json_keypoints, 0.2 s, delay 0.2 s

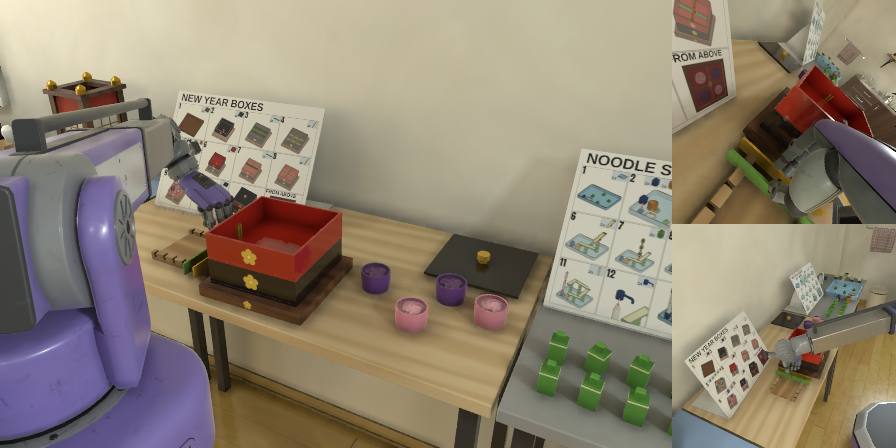R 682 344 62, -1 1 -100, 7 -100 -1, 13, tips 15 33 122, 21 62 122, 4 62 123, -13 62 120, -28 64 108. Base. Camera -148 -381 619, 79 42 -45, 47 -88 0
{"arm": {"points": [682.6, 342.9, 181.7, 680.8, 360.3, 61.8, 682.9, 327.2, 61.6], "thumb": [15.3, 33.4, 122.3], "index": [21.0, 61.6, 122.4], "middle": [3.7, 61.6, 122.8], "ring": [-12.7, 61.7, 119.5], "little": [-27.9, 64.4, 108.1]}, "base": [0.0, 0.0, 0.000]}

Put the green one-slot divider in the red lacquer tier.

{"arm": {"points": [682.3, 345.7, 167.6, 680.4, 363.3, 47.7, 682.6, 329.9, 47.5], "thumb": [15.4, 33.1, 122.4], "index": [21.0, 61.7, 122.4], "middle": [3.7, 61.5, 123.2], "ring": [-12.7, 62.5, 119.5], "little": [-27.5, 64.8, 108.1]}, "base": [0.1, -0.2, 0.000]}
